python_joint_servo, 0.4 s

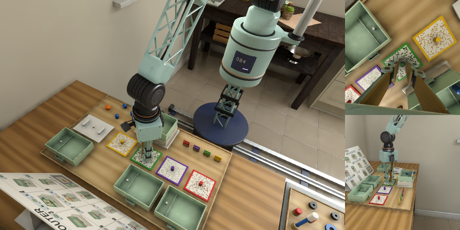R joints 11 62 81 0 36 34, 925 -179 39, 1 0 -100, -71 -71 0, 22. Torso joints 259. Base. Camera 1316 78 784, -63 -26 -73, -47 88 9
arm.servo_j([0.197, 1.088, 1.420, 0.001, 0.629, 0.586])
arm.gripper.move(0.022)
torso.move(0.259)
base.move(0.000, 0.000, 0.000)

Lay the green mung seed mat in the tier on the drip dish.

arm.servo_j([0.197, 1.087, 1.421, 0.002, 0.628, 0.585])
arm.gripper.move(0.008)
